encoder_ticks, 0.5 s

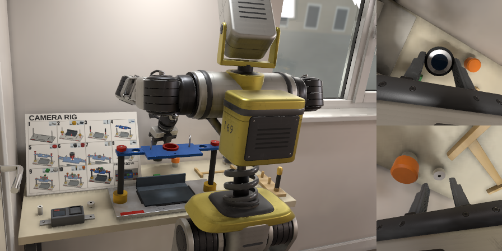R joints 69 32 -100 40 -66 50 123, 594 -283 49, 20 28 -94, -82 57 0, 40. L joints 81 7 -113 60 -108 59 -99, 582 59 98, 33 9 -94, 28 -96 0, 52. Torso joints 477. Base. Camera -772 477 668, 88 -36 -30, -35 -93 8
2838,2406,906,2502,1292,2621,3451,40,2969,2123,760,2725,824,2722,917,52,477,0,0,2048

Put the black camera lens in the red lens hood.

2830,2398,909,2486,1295,2620,3440,40,3131,2213,798,2970,877,2867,1043,43,482,0,0,2048
